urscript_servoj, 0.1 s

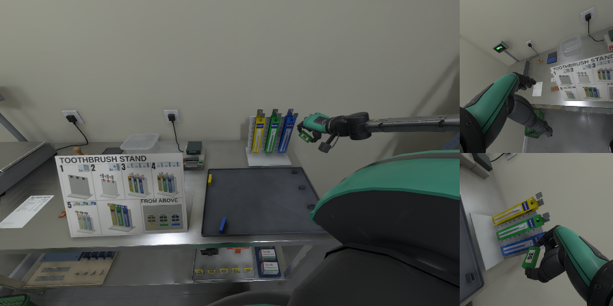R joints 46 117 -75 110 -1 -6 74, 387 -611 245, 36 -41 -83, 93 17 32, 32, tips 15 12 124, 15 73 125, 6 44 63, -10 43 56, -22 42 51. L joints 78 58 -34 107 69 -107 34, 458 292 485, 0 1 -100, -100 0 0, 96, tips 15 12 123, 21 -106 124, 4 -106 125, -13 -107 122, -28 -104 102. Torso joints 431. Base. Head -31 39. Camera 74 -45 602, 66 -41 -63, -52 -85 0
servoj([0.8004, 2.0505, -1.3052, 1.9134, -0.0100, -0.1066, 1.2964]) # right
rq_move(170) # right
set_thumb([0.015, 0.012, 0.124]) # right
set_index([0.015, 0.073, 0.125]) # right
set_middle([0.006, 0.044, 0.063]) # right
set_ring([-0.010, 0.043, 0.056]) # right
set_little([-0.022, 0.042, 0.051]) # right
servoj([1.3632, 1.0078, -0.6008, 1.8639, 1.2096, -1.8653, 0.5876]) # left
rq_move(0) # left
set_thumb([0.015, 0.012, 0.123]) # left
set_index([0.021, -0.106, 0.124]) # left
set_middle([0.004, -0.106, 0.125]) # left
set_ring([-0.013, -0.107, 0.122]) # left
set_little([-0.028, -0.104, 0.102]) # left
set_torso([0.431])
set_base([0.000, 0.000, 0.0000])
set_head([-0.5482, 0.6802])

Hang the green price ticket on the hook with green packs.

servoj([0.6106, 2.0605, -1.0978, 1.7837, -0.0319, 0.1571, 1.2562]) # right
rq_move(211) # right
set_thumb([0.016, 0.030, 0.122]) # right
set_index([0.017, 0.055, 0.121]) # right
set_middle([0.006, 0.045, 0.063]) # right
set_ring([-0.010, 0.044, 0.055]) # right
servoj([1.3628, 1.0078, -0.6011, 1.8628, 1.2092, -1.8646, 0.5866]) # left
set_base([0.000, 0.000, -0.0001])
